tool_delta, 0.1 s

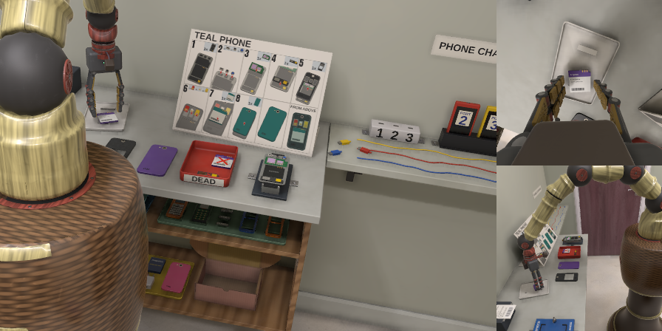R -348 781 1497, -1 100 0, 91 0 42, 64. Base. Camera 831, 5 53 84, 100 -9 0

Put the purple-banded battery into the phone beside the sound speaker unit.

R500500510499501500500 B500500500
